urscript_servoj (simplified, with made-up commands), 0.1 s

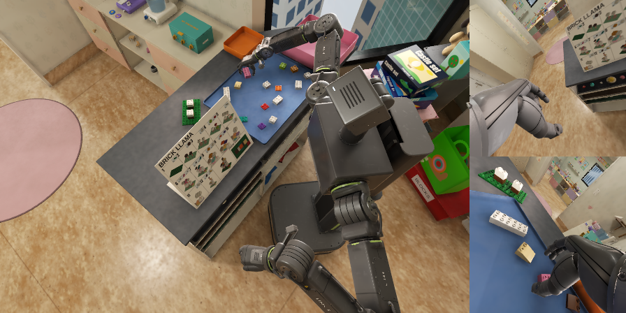R joints 62 114 -97 96 96 -19 4, 300 -643 78, 1 0 -100, 93 -38 1, 54, tips 13 6 105, 20 73 105, 5 73 105, -8 34 55, -18 33 50. L joints 134 90 -102 134 94 -81 31, 381 299 330, 0 0 -100, -97 26 0, 30, tips 13 -10 104, 12 -69 105, 5 -37 63, -8 -34 55, -17 -32 50. Torso joints 689. Base. Camera 397 388 1157, 1 -45 -89, -99 9 -6
right: servoj([1.0801, 1.9824, -1.6903, 1.6803, 1.6742, -0.3293, 0.0695])
right: rq_move(84)
right: set_thumb([0.013, 0.006, 0.105])
right: set_index([0.020, 0.073, 0.105])
right: set_middle([0.005, 0.073, 0.105])
right: set_ring([-0.008, 0.034, 0.055])
right: set_little([-0.018, 0.033, 0.050])
left: servoj([2.3361, 1.5725, -1.7767, 2.3322, 1.6403, -1.4136, 0.5422])
left: rq_move(160)
left: set_thumb([0.013, -0.010, 0.104])
left: set_index([0.012, -0.069, 0.105])
left: set_middle([0.005, -0.037, 0.063])
left: set_ring([-0.008, -0.034, 0.055])
left: set_little([-0.017, -0.032, 0.050])
set_torso([0.689])
set_base([0.000, 0.000, 0.0000])

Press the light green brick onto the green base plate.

right: servoj([1.1957, 2.1363, -1.8324, 1.6598, 1.8692, -0.3340, -0.1661])
right: rq_move(82)
right: set_thumb([0.012, 0.005, 0.104])
right: set_middle([0.005, 0.072, 0.105])
left: servoj([2.3363, 1.5728, -1.7763, 2.3332, 1.6400, -1.4138, 0.5428])
left: rq_move(159)
left: set_thumb([0.012, -0.010, 0.105])
left: set_ring([-0.008, -0.034, 0.054])
set_base([0.000, 0.000, 0.0002])
